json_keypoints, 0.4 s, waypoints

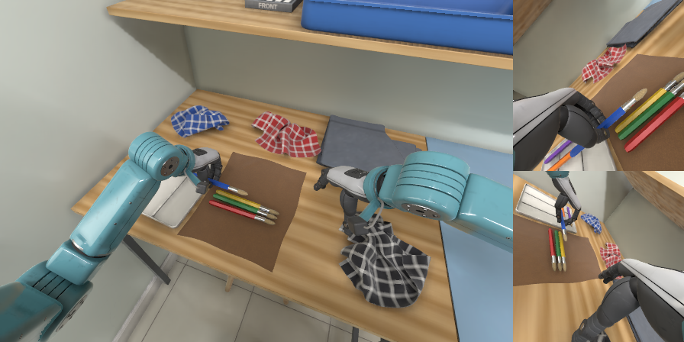R 450 -110 902, 0 0 -100, 88 47 0, 96, tips 15 -12 123, 21 106 124, 4 106 125. L 523 188 843, 4 0 -100, -97 25 -4, 8, tips 15 -36 124, 22 -58 125, 4 -59 125. Base. Head 9 49. Camera 160 12 1323, 65 10 -75, 15 -99 0
{"right": {"points": [449.5, -110.2, 1022.2, 398.5, -136.9, 902.0, 501.1, -82.8, 902.5], "thumb": [15.1, -12.1, 123.1], "index": [21.2, 105.7, 124.2], "middle": [4.0, 106.4, 125.3]}, "left": {"points": [518.6, 189.0, 963.2, 509.8, 191.9, 842.7, 537.0, 184.9, 843.8], "thumb": [15.1, -35.6, 124.0], "index": [22.1, -58.3, 125.1], "middle": [4.4, -58.9, 125.0]}, "base": [0.0, 0.0, 0.000], "head": [0.151, 0.851]}

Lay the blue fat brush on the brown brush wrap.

{"right": {"thumb": [15.0, -12.0, 123.1], "index": [21.2, 105.6, 124.3], "middle": [4.0, 106.3, 125.3]}, "left": {"points": [506.3, 123.9, 954.7, 497.8, 126.7, 834.6, 517.2, 121.9, 834.8], "thumb": [17.1, -52.9, 117.9], "index": [20.7, -45.8, 120.2], "middle": [3.9, -52.0, 122.1]}, "base": [0.1, -0.1, 0.000]}
